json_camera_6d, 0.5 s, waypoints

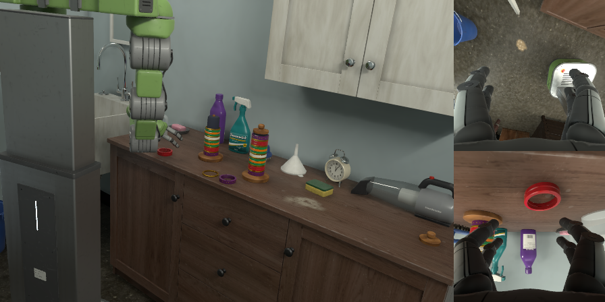R -264 -54 1904, 38 45 81, -82 -24 52, 100, tips 19 -58 147, 18 58 147, -18 58 146, -18 -58 147. L -776 -60 1844, -9 95 31, 92 20 -34, 126, tips 18 74 147, 18 -74 147, -18 -74 147, -18 74 147. Base. Camera 646, 9 -95 -31
{"right": {"position": [-0.264, -0.054, 1.904], "rotation": [-0.428, 0.860, -0.277, -0.820, -0.240, 0.520], "gripper": 0.100, "thumb": [0.019, -0.058, 0.147], "index": [0.018, 0.058, 0.147], "middle": [-0.018, 0.058, 0.146], "ring": [-0.018, -0.058, 0.147]}, "left": {"position": [-0.776, -0.060, 1.844], "rotation": [0.386, -0.255, 0.887, 0.918, 0.199, -0.342], "gripper": 0.126, "thumb": [0.018, 0.074, 0.147], "index": [0.018, -0.074, 0.147], "middle": [-0.018, -0.074, 0.147], "ring": [-0.018, 0.074, 0.147]}, "base": [0.000, 0.000, 0.000]}

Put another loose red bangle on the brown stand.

{"right": {"position": [-0.285, -0.045, 1.927], "rotation": [-0.397, 0.867, -0.301, -0.858, -0.233, 0.459], "gripper": 0.101, "thumb": [0.019, -0.059, 0.147], "index": [0.018, 0.058, 0.147], "middle": [-0.018, 0.058, 0.146], "ring": [-0.018, -0.058, 0.146]}, "left": {"position": [-0.776, -0.060, 1.844], "rotation": [0.386, -0.257, 0.886, 0.918, 0.200, -0.342], "gripper": 0.126, "thumb": [0.018, 0.074, 0.147], "index": [0.018, -0.074, 0.147], "middle": [-0.018, -0.074, 0.147], "ring": [-0.018, 0.074, 0.147]}, "base": [0.000, 0.000, 0.000]}
